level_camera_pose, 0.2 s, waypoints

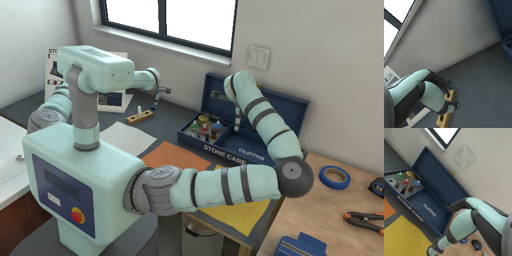R 185 563 843, 0 100 0, 54 0 84, 81, tips 13 -10 103, 18 89 104, 3 90 105. L -139 722 1210, 1 100 1, 0 1 -100, 28, tips 12 -19 104, 17 -59 105, 4 -60 105. Base. Camera 849, 2 57 82, 100 -3 0
R546641461500600500554500584081t500500500i500500500m500500500 L465680552501600501500501400028t500500500i500500500m500500500 B500500500

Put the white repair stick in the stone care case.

L457680558500600501501501400029
